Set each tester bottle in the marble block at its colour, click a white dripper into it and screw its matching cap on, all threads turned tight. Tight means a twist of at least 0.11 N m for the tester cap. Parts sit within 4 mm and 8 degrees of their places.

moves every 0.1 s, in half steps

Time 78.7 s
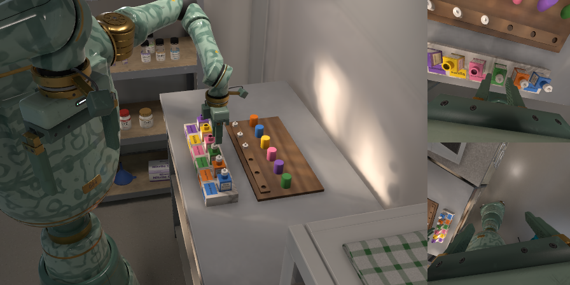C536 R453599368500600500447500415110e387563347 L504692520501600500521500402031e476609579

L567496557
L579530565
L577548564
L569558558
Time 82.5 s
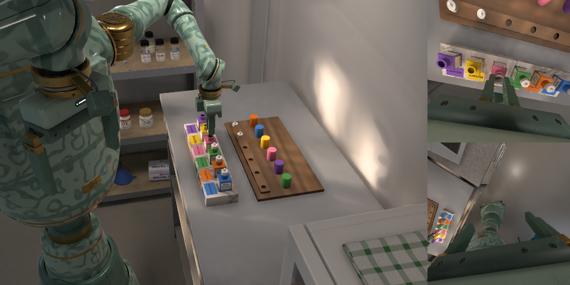C536 R453600368500600500447500415110e387564347 L498695533500600500521500402018e462607586

hold
hold
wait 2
L500502500
L498504499
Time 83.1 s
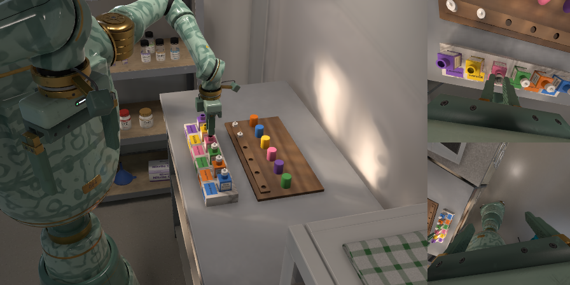C536 R453599368500600500447500415110e387564347 L498696533500600500521500402018e462607586

L498506499
L500506500
L499506502
L499508502
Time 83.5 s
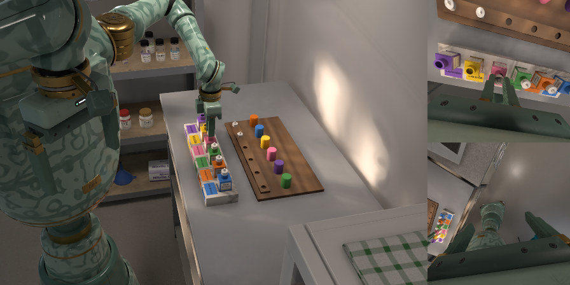C536 R453599368500600500447500415110e387564347 L497697533500600500521500402018e463607585

hold
hold
hold
L498508499
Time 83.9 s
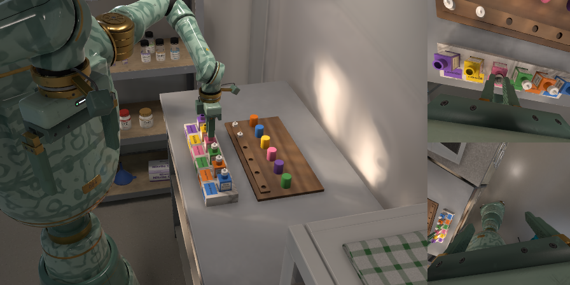C536 R453599368500600500447500415110e387564347 L497698533500600500521500402018e463607585

L498516499
L500520500
L500524500
hold
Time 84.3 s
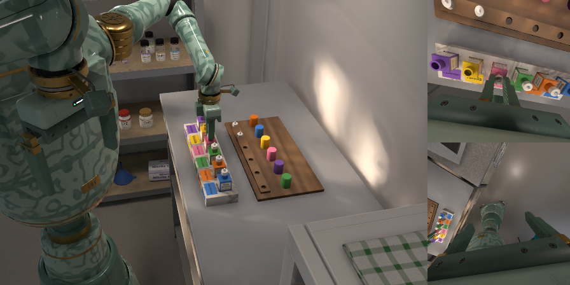C536 R452599368501600500447501415110e387564347 L497699533501600500521500402019e464607585

hold
L499508502
L499498502
L499496502
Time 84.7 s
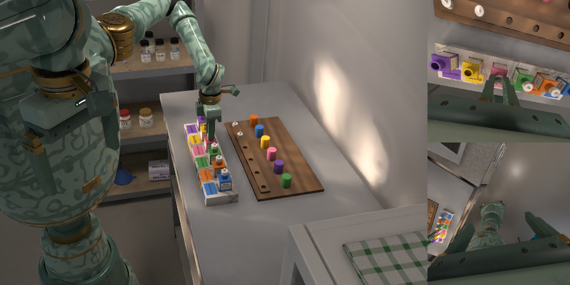C536 R453600368500600500447500415110e387564347 L498699533500600500521500402018e464607585

hold
hold
hold
L500498500
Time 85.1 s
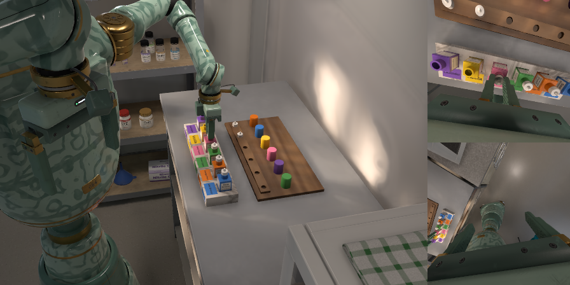C536 R453599368500600500447500415110e387564347 L497699533500600500521500402018e464607585

L500498500500500500513
hold
hold
hold
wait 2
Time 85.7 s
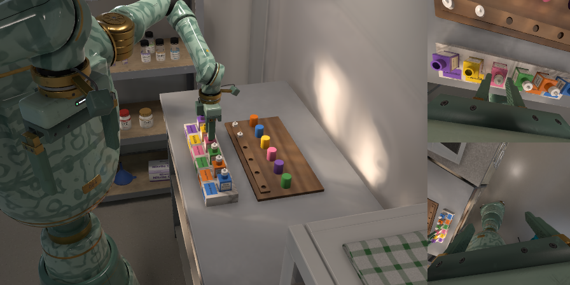C536 R453599368500600500447500415110e387564347 L497699533500600500521500402031e464607585

L506468505
L517442515e468498510
L542464537
L566502559
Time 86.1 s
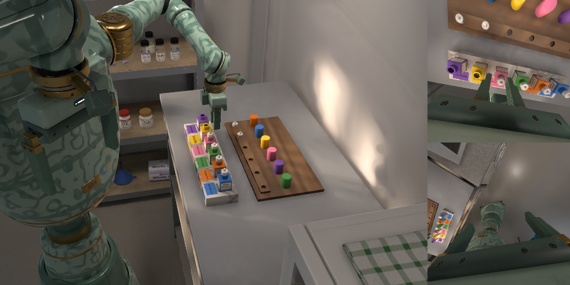C536 R453599368500600500447501415110e387563347 L503692538500600500521500402031e459606587

L579532570
L576546566
L569556563e537516485
L559558555
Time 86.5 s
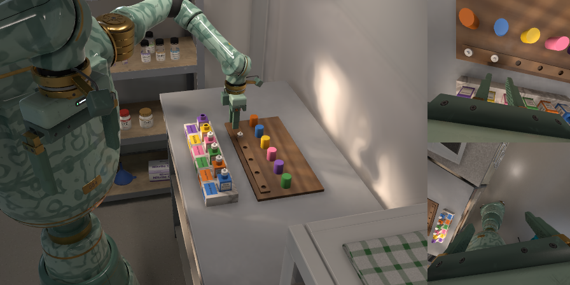C536 R453600368500600500447500415110e387564347 L518702552499600500521500402031e466608584

L542552540
L526540524
L511524510
hold
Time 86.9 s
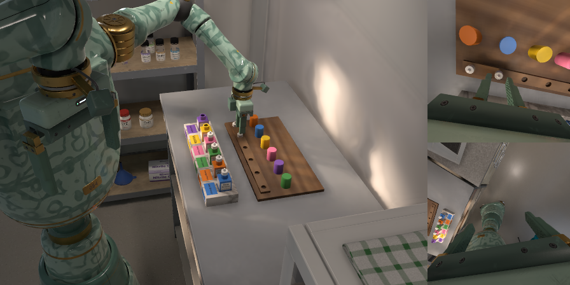C536 R453599368500600500447500415110e387564348 L523709557499600500521500402031e472610581

L500500500501500498500
hold
hold
L500512500
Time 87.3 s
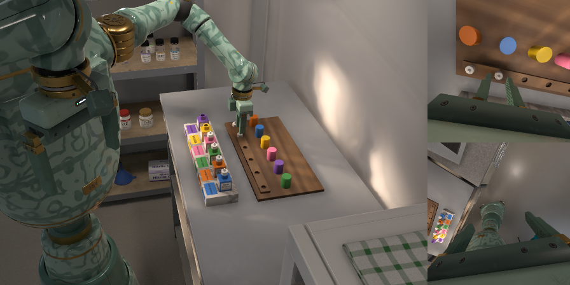C536 R453599368500600500447500415110e387564348 L523710557500600500521500402031e472610581

L498524499
L497526501
L499522502
L500514500
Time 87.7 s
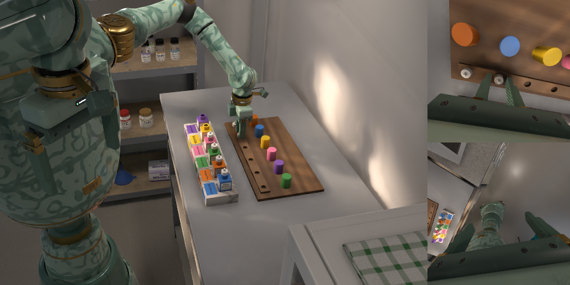C536 R453599368500600500447500415110e387564348 L523715557500600500521500402031e475611579

L498508499
hold
hold
L500498500500500500469
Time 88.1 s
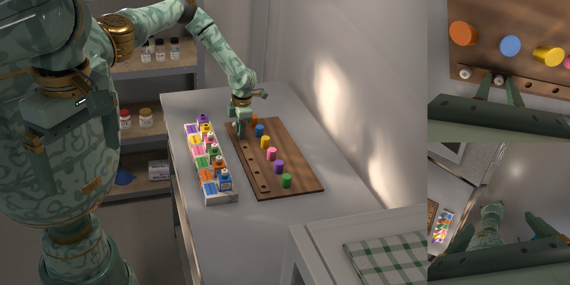C536 R453599368500600500447500415110e387564348 L523716557500600500521500402031e476611579

hold
hold
hold
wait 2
L498466499
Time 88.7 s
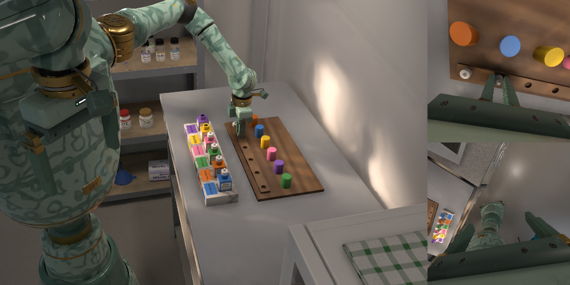C536 R453599368500600500447500415110e387564348 L523715557500600500521500402018e476611579

L492432498
L470416493
L446420486e429486533
L424436481e421488531
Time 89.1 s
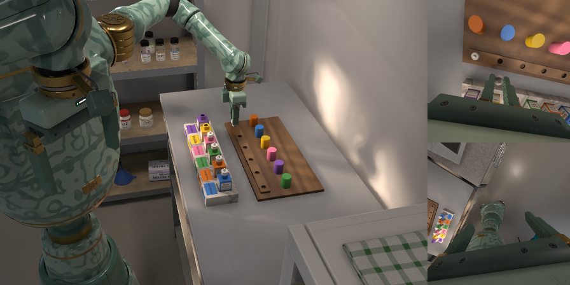C536 R453599368500600500447500415110e387564348 L516698554501600500521500402018e463608585

L410454478e425486524
L405470476e429482520
L411484477e439488514
L434502484
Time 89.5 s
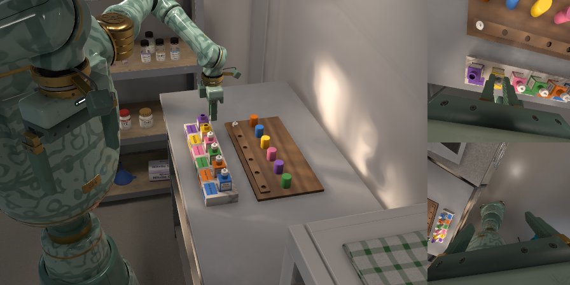C536 R453599368500600500447500415110e387563347 L497693549501600501521500402018e448605589

L460516491
L484514496
hold
L498500499
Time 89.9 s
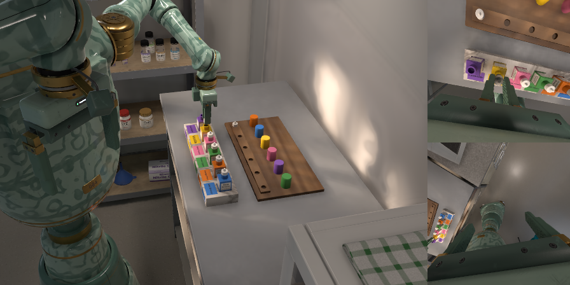C536 R453599368500600500447500415110e387564347 L494695549500600500521500402018e447605590

L498498499
hold
hold
hold
L498502499
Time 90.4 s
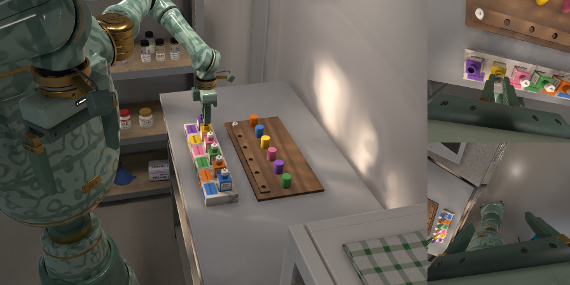C536 R453599368500600500447500415110e387564347 L494695549500600500521500402018e447605590

L497506501
L497506501
L500506500
L500508500
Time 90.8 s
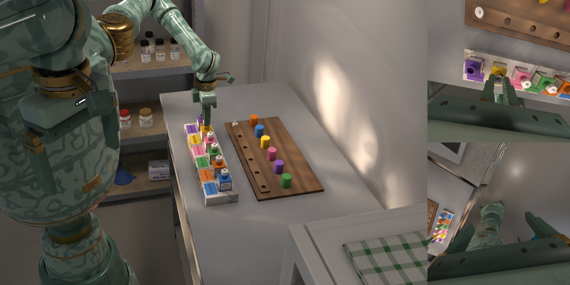C536 R453599368500600500447500415110e387564347 L494697549500600500521500402018e447605589

L500508500
hold
L500502500
hold
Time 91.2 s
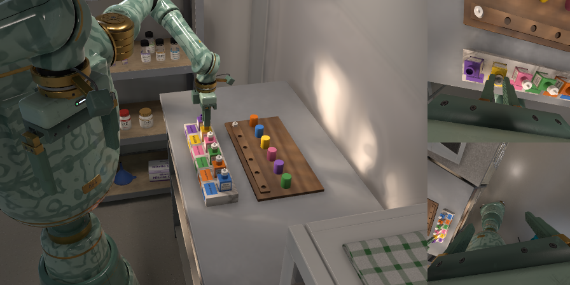C536 R453599368500600500447500415110e387564347 L494698548500600500521500402018e448605589

hold
L500508500
L499516502
L499518502
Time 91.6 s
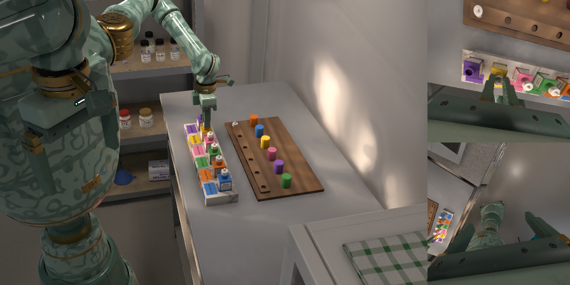C536 R453599368500600500447501415110e387563347 L494699549500600500521500402018e449605589

L500522500
hold
hold
L498508499
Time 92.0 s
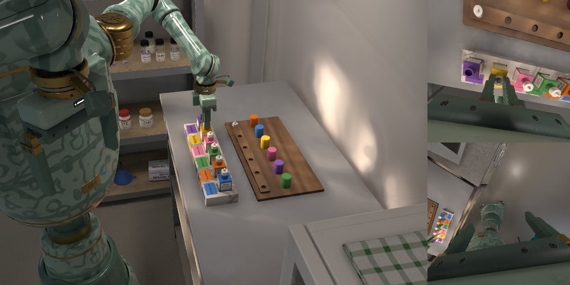C536 R453600368500600500447501415110e387564347 L494699549500600501521501402018e449605589

L497498501e490506502
L498496499e489504503
Le497502501
L498496499
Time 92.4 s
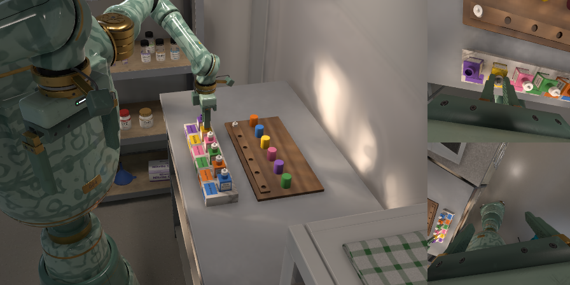C536 R453599368500600500447500415110e387564347 L494699548500600500521500402018e448606589

hold
hold
L500500500499500502513
hold
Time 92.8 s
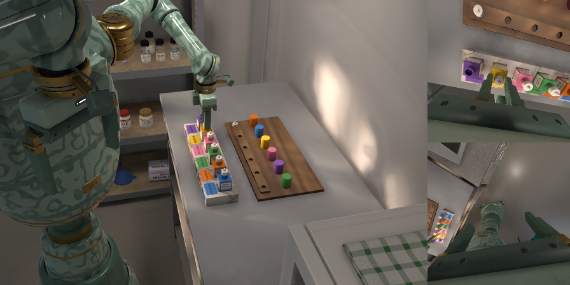C536 R453599368500600500447500415110e387563347 L494699549500600500521500402031e448606589

L500498500500500500500
hold
hold
hold
L506468505
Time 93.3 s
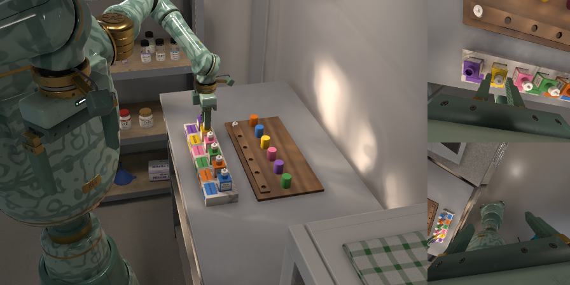C536 R453599368500600500447500415110e387563347 L494699549500600500521500402031e448606589

L517444515
L541464539
L565504562e517510498
L578532572e534520495
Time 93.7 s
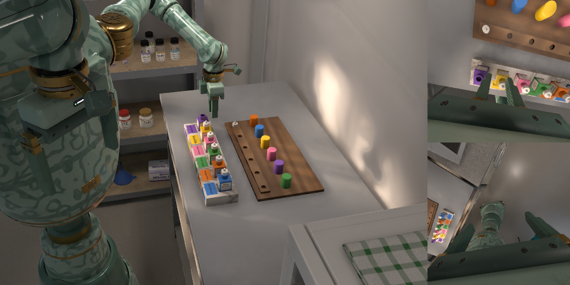C536 R453599368500600500447501415110e387564347 L502693556500600500521500402031e447604589

L576546571e545522492
L568554564501500498500e554522487
L561558556e555522485
L542550540e548516484
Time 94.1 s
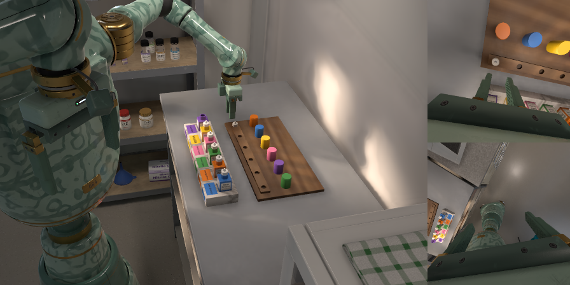C536 R453599368500600500447500415110e387563347 L516704570499600500521500402031e458609587

L526542524
L511524510
L504508502
hold
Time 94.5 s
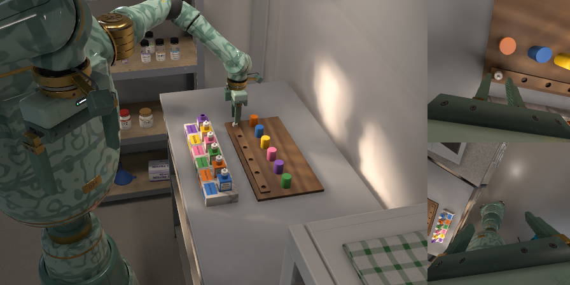C536 R453599368500600500447500415110e387564347 L520710573500600500521500402031e464610585

hold
hold
L497512501
L497522501
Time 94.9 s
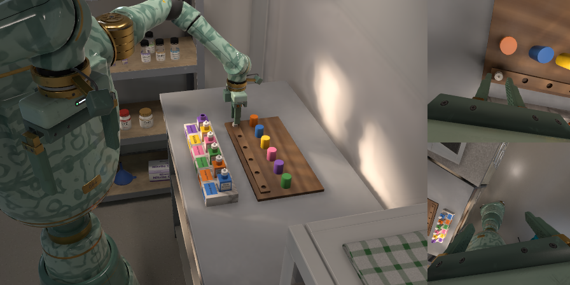C536 R453599368500600500447500415110e387564347 L519711573500600500521500402031e464611585

L497526501
L498522499
L500514500
L500508500e513494496
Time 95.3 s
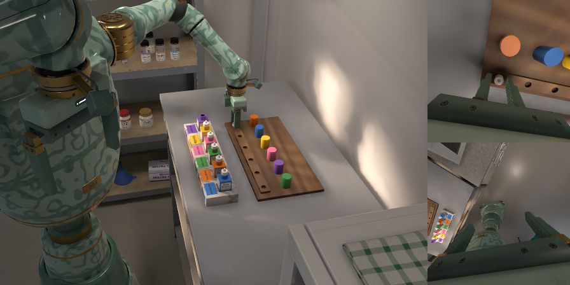C536 R453599368500600500447500415110e387564347 L519715573500600500521500402031e467611583

hold
hold
hold
L498498499500500500469
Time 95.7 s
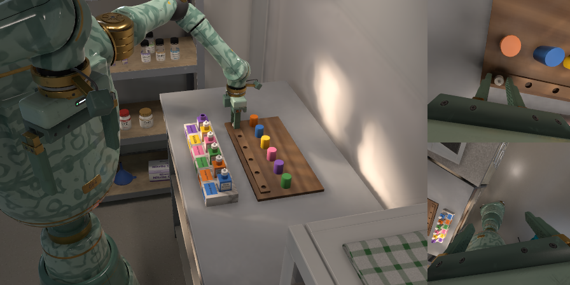C536 R453599368500600500447500415110e387564347 L519716573500600500521500402029e469610583

hold
hold
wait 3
L498466499
L494432499
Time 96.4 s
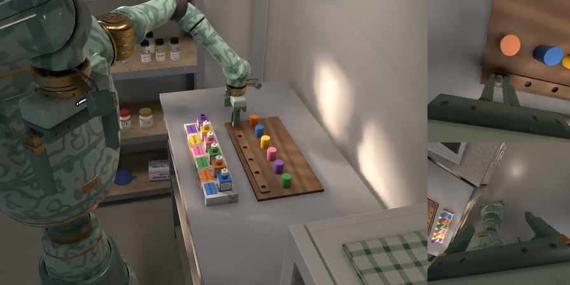C536 R453600368500600500447500415110e387564347 L519713573500600500521500402018e467610584

L470418493
L445422485
L424434477e414476523
L411450472e412476518
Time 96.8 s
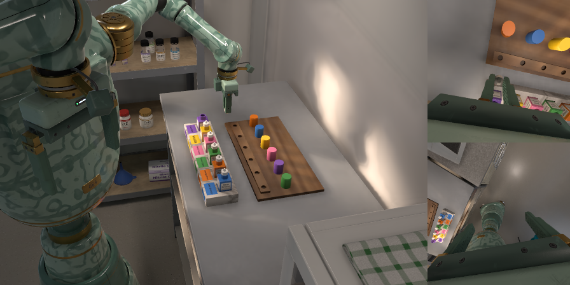C536 R453599368500600500447500415110e387563347 L509697570501600501521500402018e450605589

L408470473e420476511
L412486475e432478505
L436502480e456488502
L461514489e479498501
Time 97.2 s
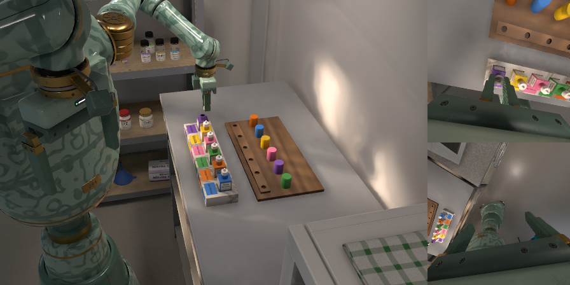C536 R453599368500600500447500415110e387563347 L493693565501600501521500402018e436601590

L482514495e493502501
hold
hold
hold
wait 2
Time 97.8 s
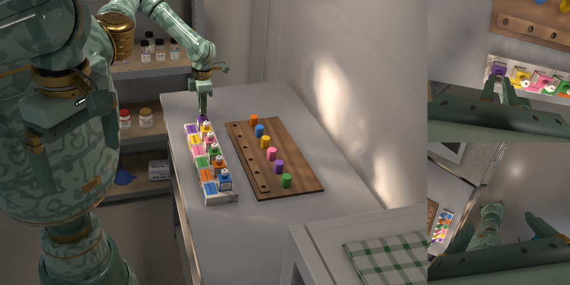C536 R453599368500600500447500415110e387563347 L490695564500600500521500402018e436601590

L500504500
L498506499
L498506499
L500506500
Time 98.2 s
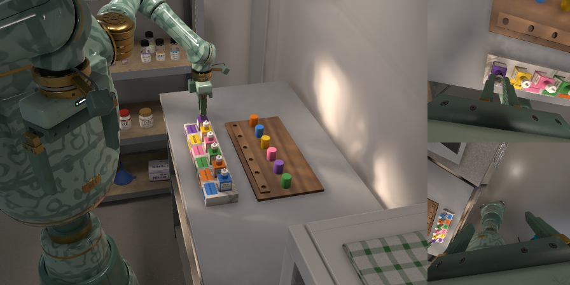C536 R453599368500600500447500415110e387563347 L490696564500600500521500402018e436601590

L500508500
L500508500
L500506500
hold
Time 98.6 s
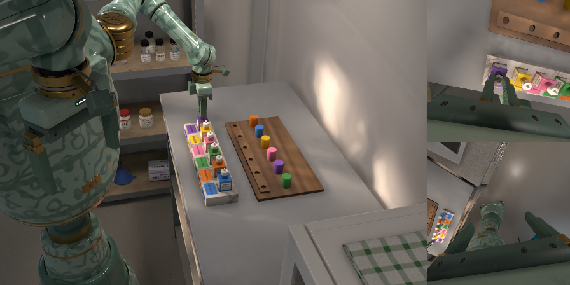C536 R453599368500600500447500415110e387563347 L490698564500600500521500402018e437602590

hold
hold
L499508502
L499516502
L500518500
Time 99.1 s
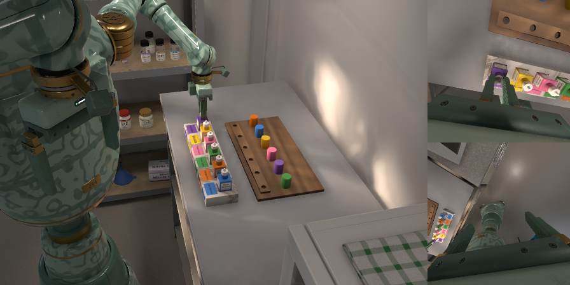C536 R453599368500600500447501415110e387563347 L490699564500600500521500402018e438602590

L500522500
L500524500e504516500
L500520500e502512501
L500508500e500504500
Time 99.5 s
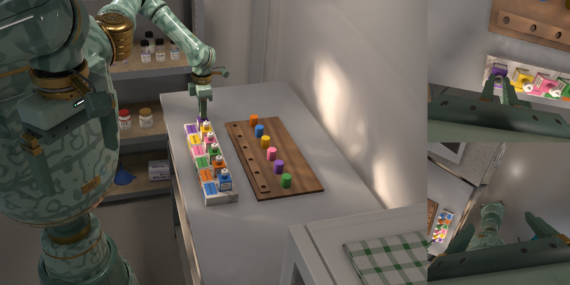C536 R453600368500600500447501415110e387564347 L490699564500600501521501402018e438603590

L500500500e497496501
L500496500e496500500
Le497498501
hold
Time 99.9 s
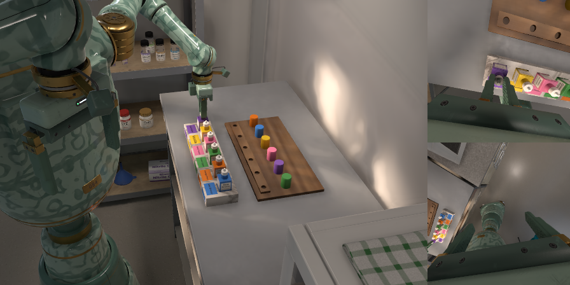C536 R453599368500600500447500415110e387563347 L490699564500600500521500402018e437603590

hold
hold
L500500500500500500513
hold
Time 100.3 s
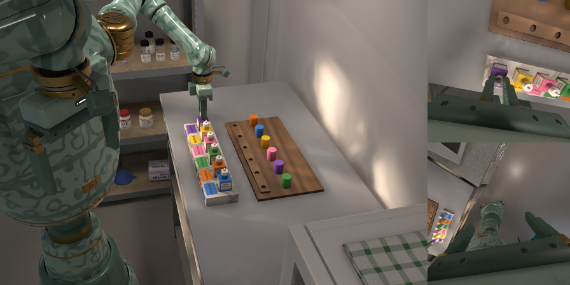C536 R453599368500600500447500415110e387563347 L490699564500600500521500402029e437603590

hold
hold
hold
hold
L500464500500494500500
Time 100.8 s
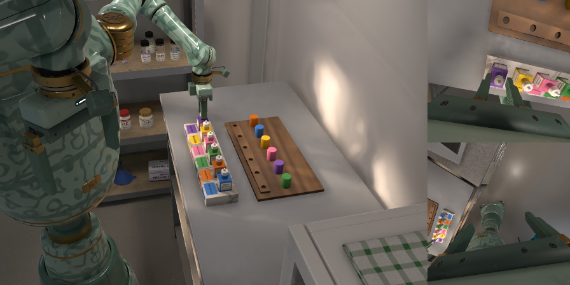C536 R453599368500600500447500415110e387563347 L490698564500600500522500402031e437603590

L505434494500488500513e479476498
L532442469500480500500e520488497
L561470443499474502500e573502495
L577492429499470502500e599512490
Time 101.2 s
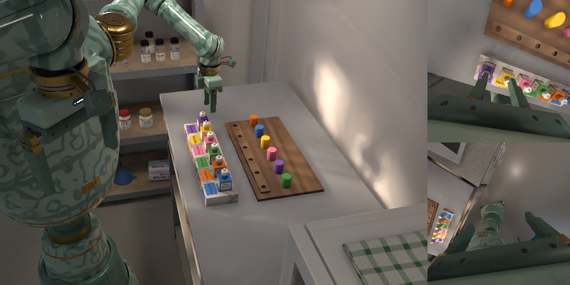C536 R453599368500600500447500415110e387564347 L499688556500600500537500407044e442600590

L583506426500470500500e608520482
L580512427500472500500e609524473
L578516428500472500500e603530465
L577518429500472500500
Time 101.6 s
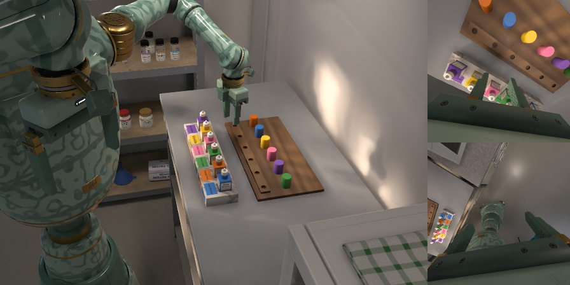C536 R453600368500600500447500415110e387564347 L517691541499600500556501417044e465605585

L578520428499472497500
L577522429499472497500
L577524429500470500500
L577526429500470500500
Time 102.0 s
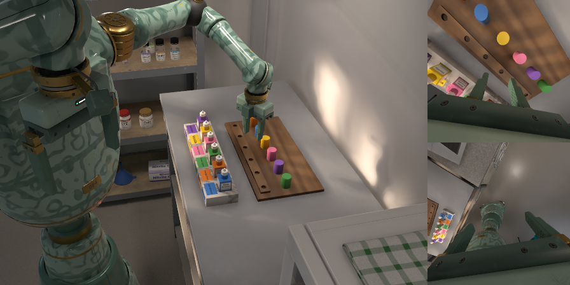C536 R453599368500600500447500415110e387564347 L533696526499600500572501431044e484611573

L579528430501472498500
L574532435499478497500e566524424
L566536442499484497500
L550532456
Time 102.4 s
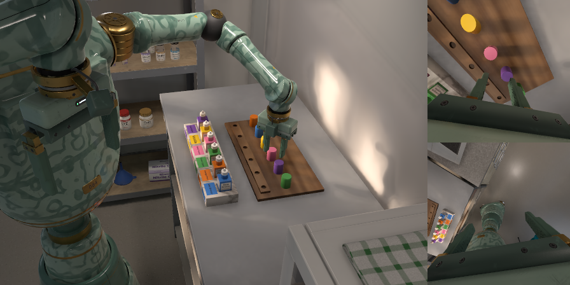C536 R453599368500600500447500415110e387564347 L548704513499600500582500442044e499617557

L531528475
L514516491501500498500
L505506498
hold
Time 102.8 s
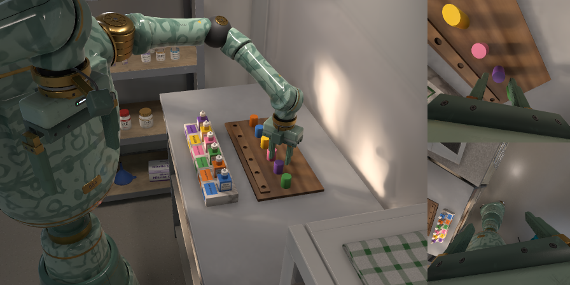C536 R453599368500600500447500415110e387564347 L551707511500600500582500443044e502619552

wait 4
L499498502
hold
L499498502
hold
hold
L497514501
